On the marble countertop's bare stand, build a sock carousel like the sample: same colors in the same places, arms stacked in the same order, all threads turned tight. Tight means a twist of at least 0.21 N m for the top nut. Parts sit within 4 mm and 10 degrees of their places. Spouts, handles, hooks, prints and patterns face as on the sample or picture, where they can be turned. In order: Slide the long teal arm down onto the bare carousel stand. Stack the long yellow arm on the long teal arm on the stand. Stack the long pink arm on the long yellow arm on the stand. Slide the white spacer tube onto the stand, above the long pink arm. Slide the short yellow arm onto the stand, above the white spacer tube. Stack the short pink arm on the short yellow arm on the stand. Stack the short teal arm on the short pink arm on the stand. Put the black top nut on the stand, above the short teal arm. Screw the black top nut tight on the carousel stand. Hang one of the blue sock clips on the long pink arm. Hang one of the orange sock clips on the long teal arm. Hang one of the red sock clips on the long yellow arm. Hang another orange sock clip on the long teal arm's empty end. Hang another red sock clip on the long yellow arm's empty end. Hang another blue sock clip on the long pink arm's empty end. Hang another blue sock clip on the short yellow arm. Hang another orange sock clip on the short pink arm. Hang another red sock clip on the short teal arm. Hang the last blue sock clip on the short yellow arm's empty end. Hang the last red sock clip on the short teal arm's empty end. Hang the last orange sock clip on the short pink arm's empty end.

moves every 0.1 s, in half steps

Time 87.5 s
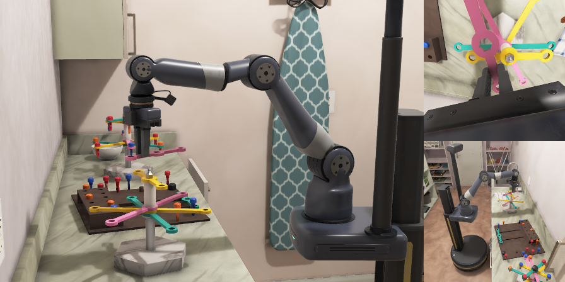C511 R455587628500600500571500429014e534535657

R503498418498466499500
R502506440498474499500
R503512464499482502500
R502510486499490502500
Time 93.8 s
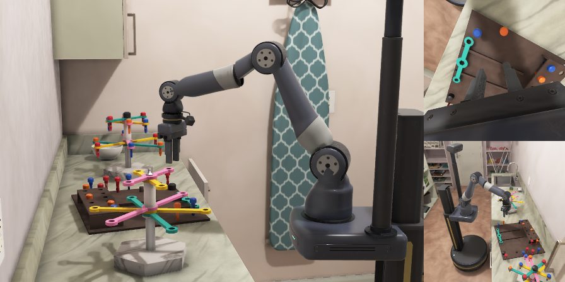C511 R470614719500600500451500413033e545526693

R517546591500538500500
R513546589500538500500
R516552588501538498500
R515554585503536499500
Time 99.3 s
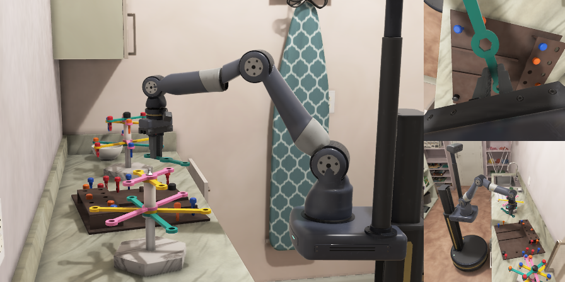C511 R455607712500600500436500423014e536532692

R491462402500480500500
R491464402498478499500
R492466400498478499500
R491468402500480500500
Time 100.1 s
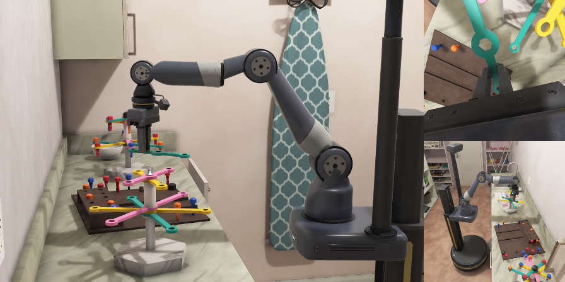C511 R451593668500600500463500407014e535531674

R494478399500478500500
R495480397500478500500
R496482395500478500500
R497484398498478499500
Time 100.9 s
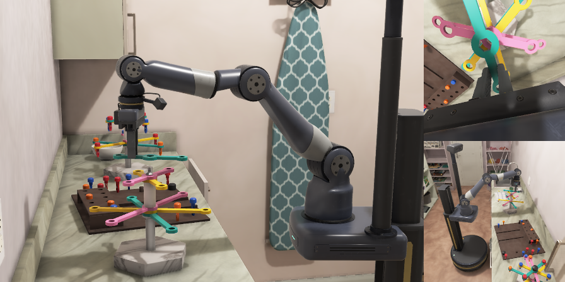C511 R449588625500600501493501400014e527542654

R501510483
R503502497
hold
hold
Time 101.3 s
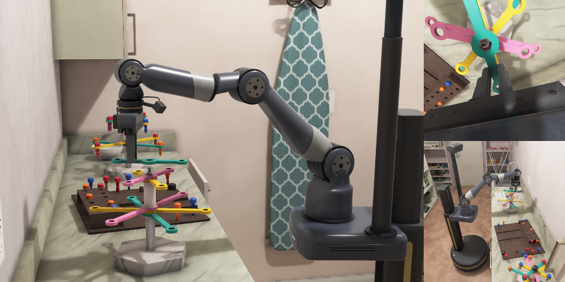C511 R449590623500600500495500400014e527543653

hold
hold
R502498505
R504498506
R504498506
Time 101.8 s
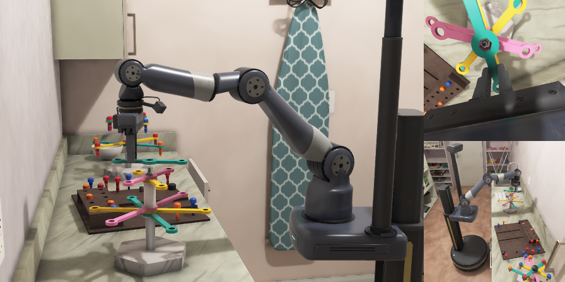C511 R449590623500600500495500400014e527543653

R503498503
hold
hold
R499506506
R497516512
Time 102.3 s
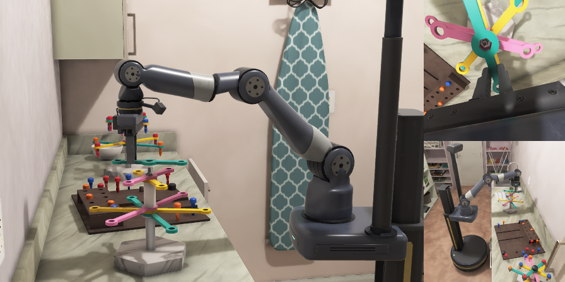C511 R449591624500600500495500400014e527543654

R498520510
R502518505500498500500
R504510502
R504502502500500500500
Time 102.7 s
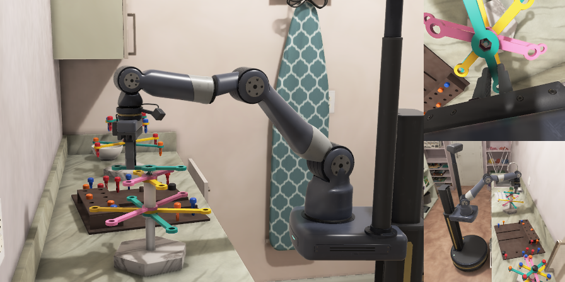C511 R448595624501600500496500400014e527543654

hold
hold
R502504501
R502514501500502500500
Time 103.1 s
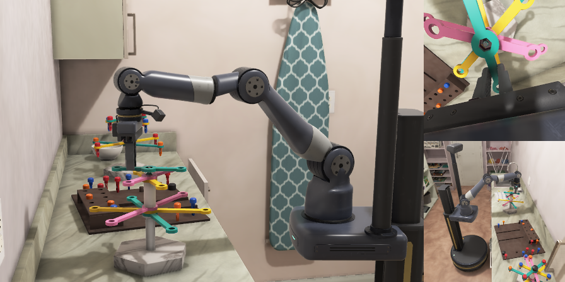C511 R448596624501600500495500400014e527543654

R504516502
R504512502
R503506503
hold
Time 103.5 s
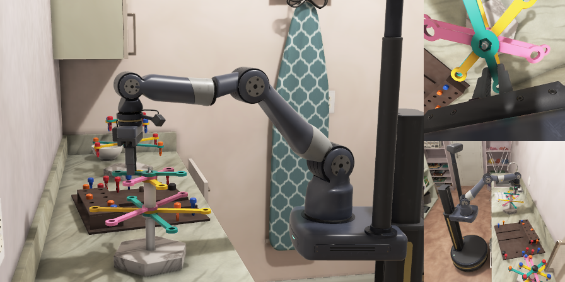C511 R448598624501600500495500400014e527543654

hold
R502500501500500500519
hold
hold
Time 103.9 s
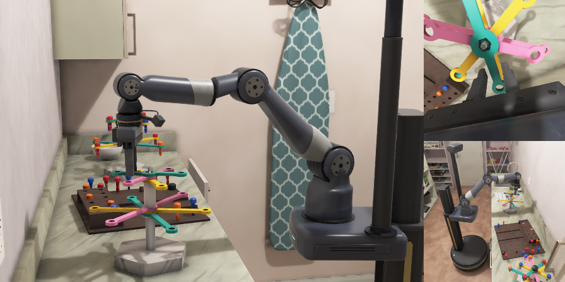C511 R448599624501600500495500400033e527543654

R503496503
hold
hold
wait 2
R503476503500502500514
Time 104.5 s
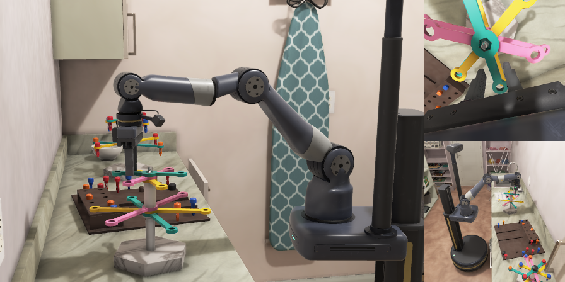C511 R448599624501600500495500400033e527543654

R504456506
R505450518500504500500
R505458533500506500500
R508470556499508502500
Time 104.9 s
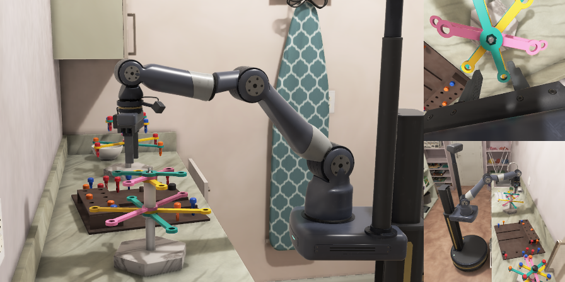C511 R449589628501600500491500400047e527542656

R512486577500508500500
R516502592500510500500
R514518596500510500500
R514526592500510500500
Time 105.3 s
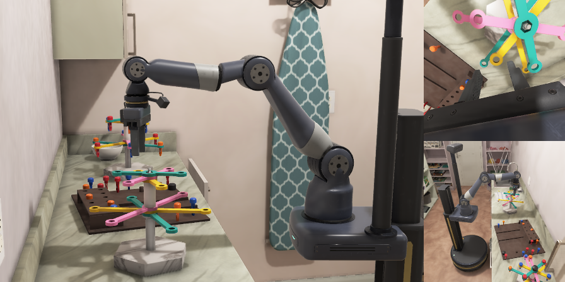C511 R451590646501600500484500401047e533534665

R513530584500508500500
R511524564500506500500
R508518545500506500500
R505510524
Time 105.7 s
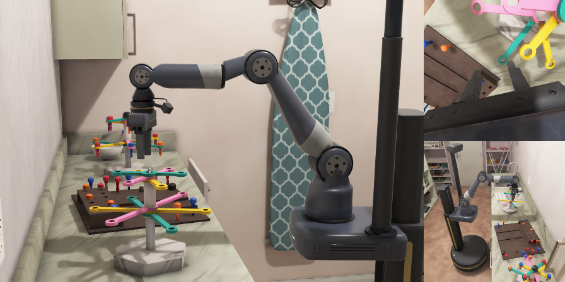C511 R453596661501600499479500402047e536531671

R503502508
hold
hold
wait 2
R503498499
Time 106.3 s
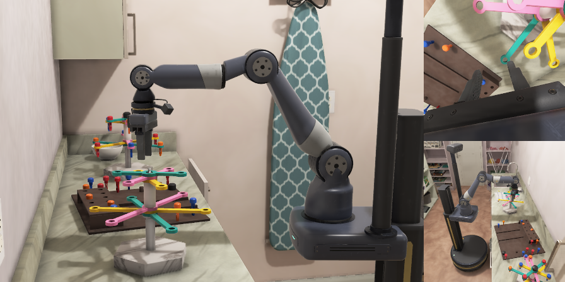C511 R453596661501600500479500402047e536531672

hold
hold
hold
B501496500
B503483500
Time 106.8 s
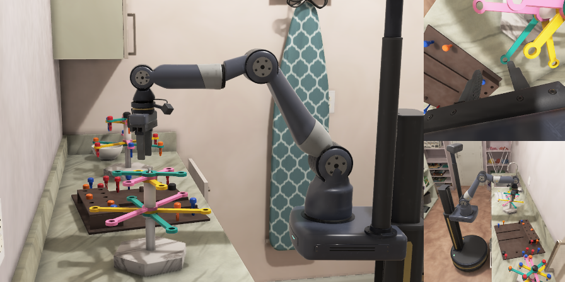C511 R453596662501600500479500402047e536531672

B506468500
B508457500
B509455500
B508461501
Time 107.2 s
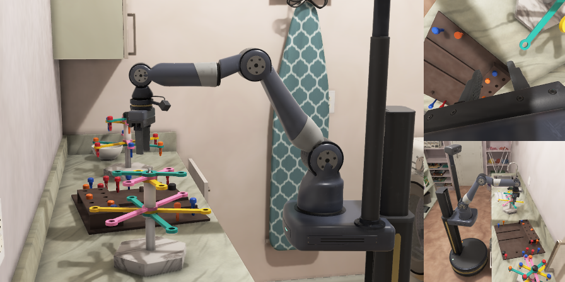C511 R449596681501600500479500402047e533531689

B505474501
hold
hold
hold
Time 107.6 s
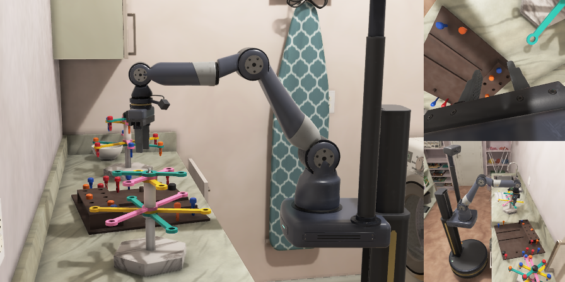C511 R449596684501600500479500402047e531530695

hold
R500500504
hold
hold
